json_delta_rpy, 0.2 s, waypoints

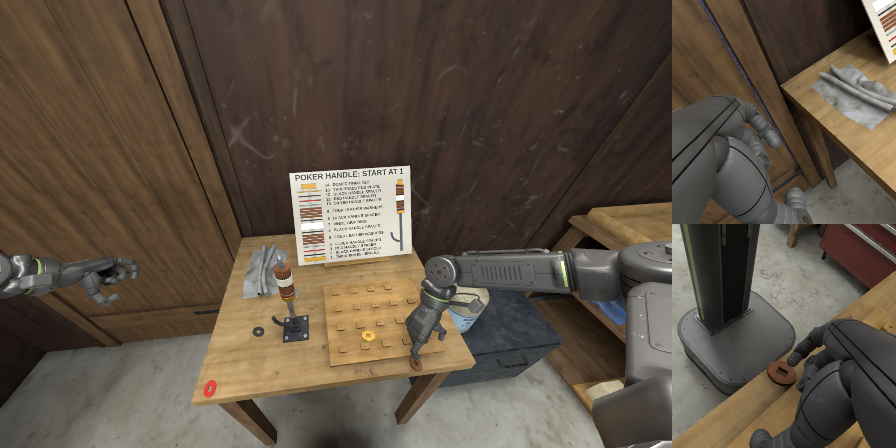R 323 -291 48, -26 -30 -92, -31 93 -21, 42, tips 12 2 99, 12 77 100, 5 37 62, -8 34 56, -18 33 50. L 523 370 202, -9 -33 -94, -97 25 0, 25, tips 13 -13 91, 14 -65 92, 5 -36 62, -8 -33 56, -18 -33 50. Base. Camera 137 -17 622, 77 -16 -62, -21 -98 0

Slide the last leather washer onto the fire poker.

{"right": {"position": {"x": -1.2, "y": 0.7, "z": -9.4}, "rotation": {"roll": 0.1, "pitch": 0.5, "yaw": 0.0}, "thumb": {"thumb_x": -0.1, "thumb_y": -0.1, "thumb_z": 0.0}, "middle": {"middle_x": 0.0, "middle_y": 0.0, "middle_z": 0.1}, "ring": {"ring_x": 0.0, "ring_y": -0.5, "ring_z": -0.4}, "little": {"little_x": 0.2, "little_y": 0.0, "little_z": 0.1}}, "left": {"grip": 0.32, "thumb": {"thumb_x": 0.0, "thumb_y": 0.1, "thumb_z": 0.0}, "index": {"index_x": 0.4, "index_y": -0.1, "index_z": 0.0}, "middle": {"middle_x": 0.0, "middle_y": -0.6, "middle_z": -0.4}, "ring": {"ring_x": 0.0, "ring_y": 0.0, "ring_z": -0.1}, "little": {"little_x": 0.2, "little_y": 0.0, "little_z": 0.1}}, "base": {"forward": 0.0, "left": 0.2, "turn_left": 0.0}}
